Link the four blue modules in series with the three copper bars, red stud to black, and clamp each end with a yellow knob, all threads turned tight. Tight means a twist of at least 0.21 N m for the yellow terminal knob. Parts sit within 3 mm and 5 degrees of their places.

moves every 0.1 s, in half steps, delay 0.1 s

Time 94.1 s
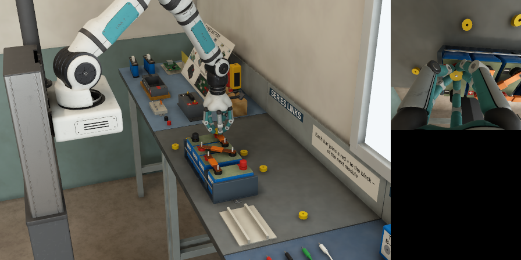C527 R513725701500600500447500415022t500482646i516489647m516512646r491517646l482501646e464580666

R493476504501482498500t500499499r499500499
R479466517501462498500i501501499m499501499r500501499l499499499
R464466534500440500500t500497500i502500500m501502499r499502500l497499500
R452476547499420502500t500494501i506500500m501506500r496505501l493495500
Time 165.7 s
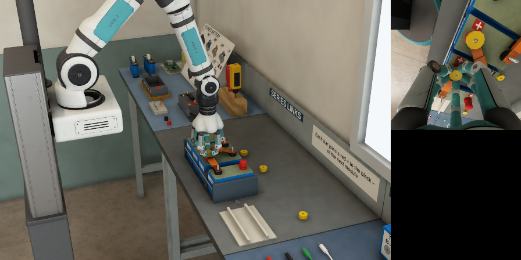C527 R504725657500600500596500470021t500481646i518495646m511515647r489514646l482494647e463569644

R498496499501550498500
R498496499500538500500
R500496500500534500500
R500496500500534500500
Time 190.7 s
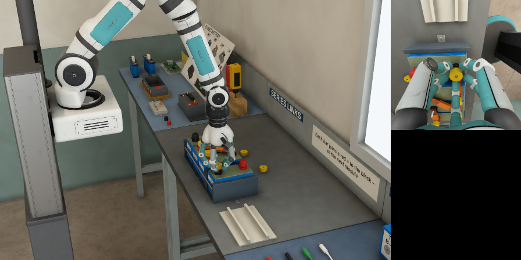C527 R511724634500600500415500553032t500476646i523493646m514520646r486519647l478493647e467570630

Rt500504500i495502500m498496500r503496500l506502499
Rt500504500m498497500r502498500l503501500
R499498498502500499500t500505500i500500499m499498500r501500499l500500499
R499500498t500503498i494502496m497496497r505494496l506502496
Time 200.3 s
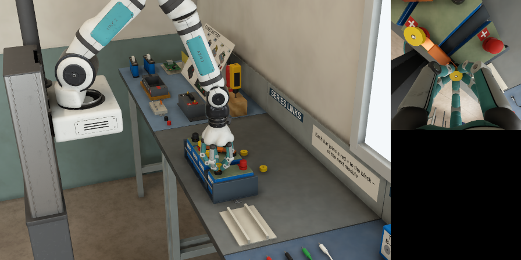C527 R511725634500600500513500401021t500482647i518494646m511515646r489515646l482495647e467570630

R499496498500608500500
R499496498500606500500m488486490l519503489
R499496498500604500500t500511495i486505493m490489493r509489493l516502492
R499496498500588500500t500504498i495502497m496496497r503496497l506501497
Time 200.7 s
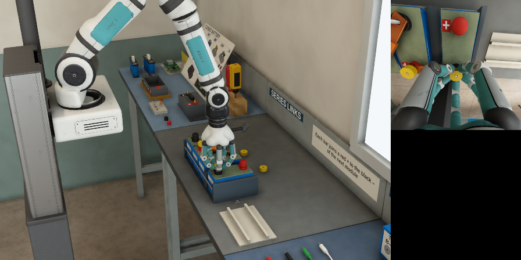C527 R511725634500600500439500421021t500482647i518494646m511515646r489515646l482495647e467570630

R499496498500564500500t500499500i501500500m501500500r500501500l499500500
R499496498500516500500
R499496498500468500500t500499500i501500500m501500500r500500499
R499498498500430500500m500501499r500500499l500500499
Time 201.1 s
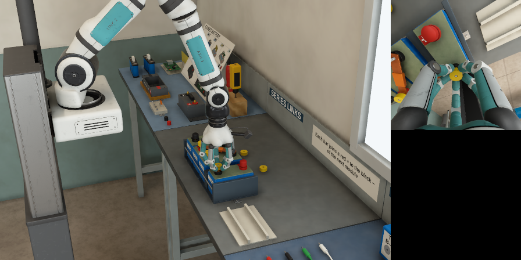C527 R511724634500600500411500455024t500481647i520494647m512517647r488517646l480494647e467570630

R498498499500406500500t500498499i502499499m501502499r499502499l498499499
R498498499500396500500t500494499i504498500m503504500r498504500l495498499
R499498498500394500500t500494499r498505500
R499500498500392500500t500496500i502499501r499503501l497499501
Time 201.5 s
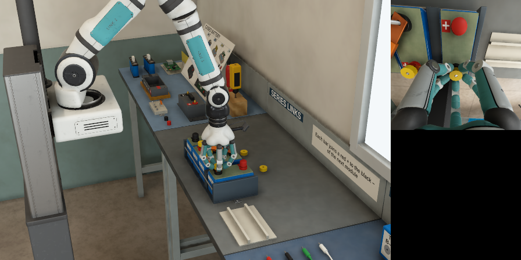C527 R512724634500600500455500411029t500478647i521493646m513518646r486518646l479493646e467570630

R498500499500392500500t500499500r500500501
R498498499500394500500t500501500
R496498499500394500500l501500500
R497498497500392500500
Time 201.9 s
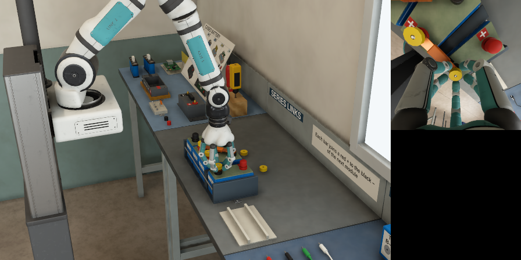C527 R512724634500600500532500405035t500474646i524492647m515521647r485521647l476492647e467570631

R499498498502392501500
R501498498502394501500
R498500499500394500500
R498500499500392500500
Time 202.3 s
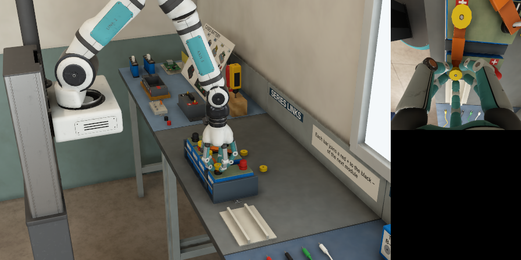C527 R511724634500600500590500457034t500475646i523492647m515521647r485520647l476492647e467570630

R498498499500392500500
R499498498501394498500
R499498498501394498500
R498498499500394500500
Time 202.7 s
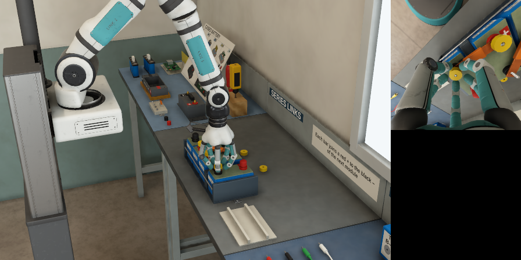C527 R511724634500600500594500534034t500475646i523492647m515521647r485520647l476492647e467570630

R498498499500392500500
R498500499500392500500
R499498498500394500500
R499498498500394500500
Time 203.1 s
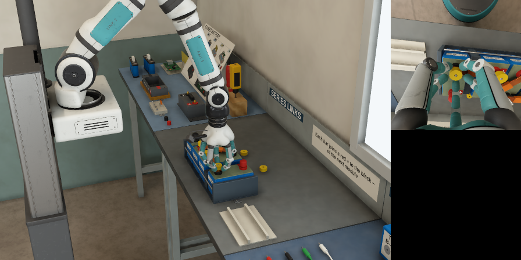C527 R511724634500600500541500591034t500475646i523492647m515521647r485520647l476492647e467570630

R499498498501392498500
R498500499501392498500
R498498499498394499500
R498498499498394499500i499500500m499499500r501499500l502500500
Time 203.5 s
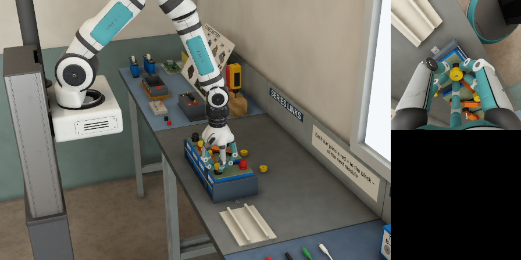C527 R511724634500600501464500593034t500475646i523492647m515521647r485520647l476492647e467570630

R498498499500392500500t500503501i496501500m497496500r503496500l505502500
R499498498500394500500t500504501i495502500r503495500l506502500
R499498498500422500500t500505500i495502500m497496500r504495500l506502500
R499498498500464500500t500506500i495502500m497495500r504495500l506502500
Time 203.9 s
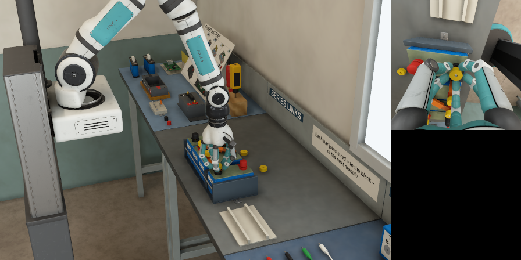C527 R511724634500600500408500539028t500477647i521493647m513518647r487517647l480493647e467570630

Rt500506499i499500499m497495499r501499499l501501499
Rt500506499m500499499
Rt500504497i492502496m496494496r506493495l509504495
R498500499502528501500t500508495i485504493m492489493r511487492l516506492
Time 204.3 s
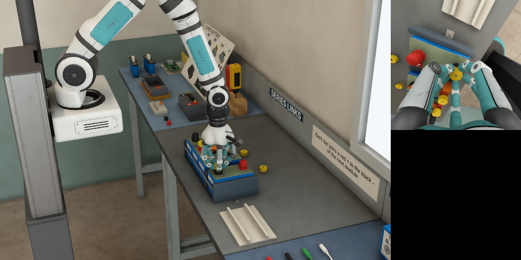C527 R512724634500600500403500524023t500482647i520494647m512517647r487516647l481493648e467570630

R496500499502570501500t500510494i482505491m489485491r513484490l520507490
R496498499500598500500r511485491l518506491
R498498499500606500500t500509495i485505492m489489492r509487492l516505492
R499498498500608500500t500511494i483506491m488488491r510485491l518506490
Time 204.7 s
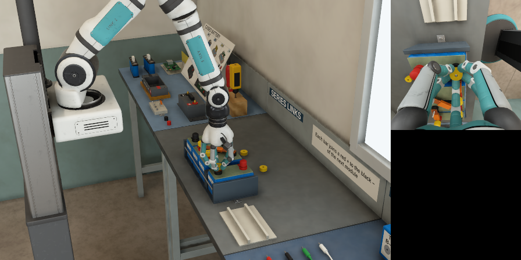C527 R511724634500600500429500570021t500482646i519494647m512515647r489515647l482494647e467570630

R499498498500608500500t500512494i481507490m487487490r511484490l519506489
R498498499500608500500t500512493i481507489m486486489r512483489l520506488
R498498499500608500500
R498498499500608500500l520507488
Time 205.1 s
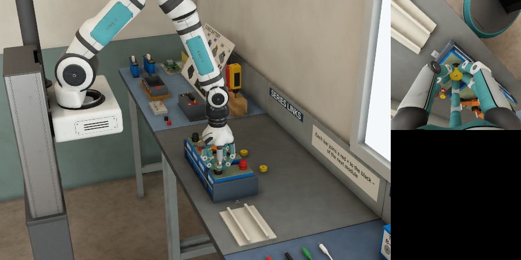C527 R511724634500600500501500600020t500482646i518495647m512515647r489514647l483493647e467570630

R498498499500608500500
R498498499500608500500
R498498499500608500500
R500498500500608500500
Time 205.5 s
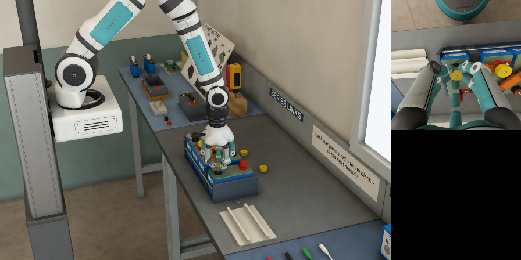C527 R511724633500600500573500569020t500482646i518495647m512515647r489514647l483493647e467570630

R500498500502608501500
R500498500502608501500
R500498500500608500500
R500498500500608500500
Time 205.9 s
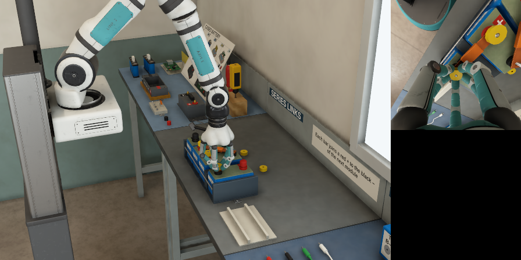C527 R511724634500600500600500495020t500482646i518495647m512515647r489514647l483493647e467570630

R500498500500608500500
R501498498500608500500
R501498498501608498500
R501498498501608498500
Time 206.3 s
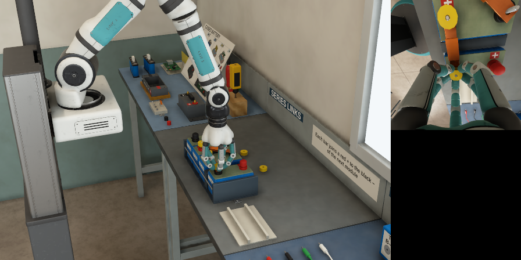C527 R511724634500600500566500425020t500482646i518495647m511515647r489514647l483493647e467570630

R501498498500608500500
R501498498500608500500
R501498498501608498500m485487489l520506488
R501498498501608498500
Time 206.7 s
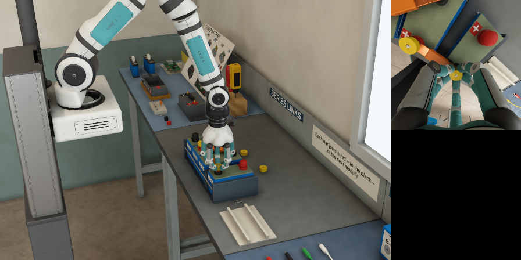C527 R511725634500600500493500400021t500482646i518493647m513514647r490515647l482495647e467570631

R501498498501608498500i482509489m482489489r509482488l521504488
R501498498500610500500i482510489r508481489l520502489
R501496496500610500500i483512489m479490488r506480488l520500489
R501496496501582498500
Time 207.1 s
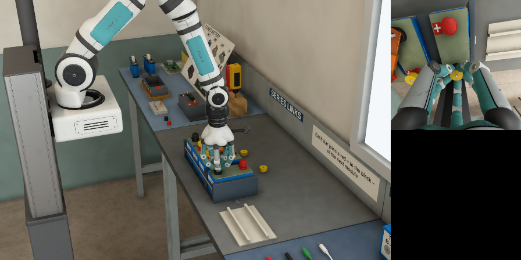C527 R511725634500600500424500435021t500482646i517491647m516512647r493517647l483497647e467570631

R499498496501540498500i485514489m477492488r503478488l521496489
Ri488517490m476493488r502476488l523493488
Ri490519491m476494489r501475488l524491488
Rt501512494i489517491m479493489r502476488l523492488
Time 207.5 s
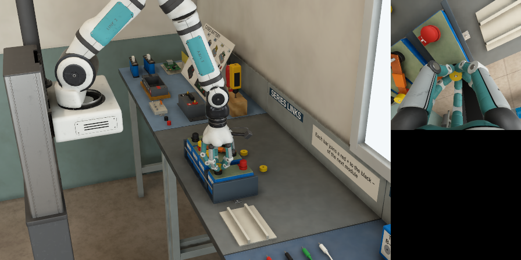C527 R512725634500600500410500457021t500482646i514490646m515512646r494518647l482499647e467570630

R498496499t500506498i494505497m492495496r503490496l511499496
R498494499t500500499i500499500m501500500r501500500l500501500
R500486500500496500500t500500499r500501500
R503472503500486500500t500499499i501501499m499501499l500499499
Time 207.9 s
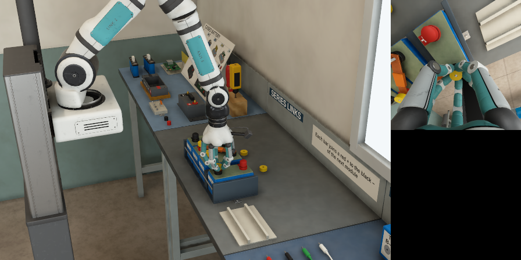C527 R511724634500600500410500457024t500481647i515488647m517511647r494519647l480499648e467570630

R520464518500470500500m499501499r499500499l500499499
R539464538500450500500t500498501i503500500m500502500r498500500l498499500
R556476553500430500500t500494501i507500501m501507501r494503500l494496500
R567486560500414500500t500493501i509501501m501508501r492503500l494495500
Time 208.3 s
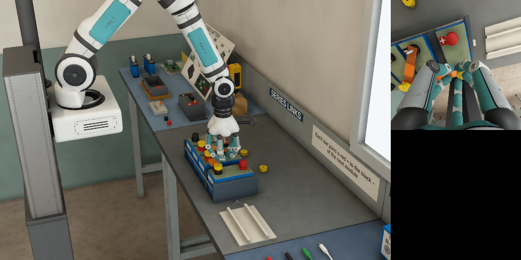C527 R518717639500600500426500433025t500480646i516489646m516513646r493519647l480498647e464568632

R568494562500404500500i508502501m500507501l495495500
R568498562500402500500r496501500
R568500560502402501500m499502500r498500500l499498500
R568504560502402501500i501501500
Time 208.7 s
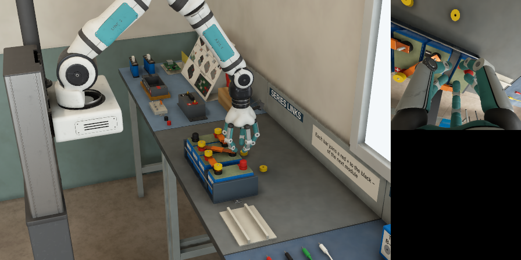C527 R533717653500600499487499401036t500474647i525491647m516521647r485522647l474493647e469573639

R567514560502402499500
R563528557501402498500
R555546550501402498500
R543564541501402498500
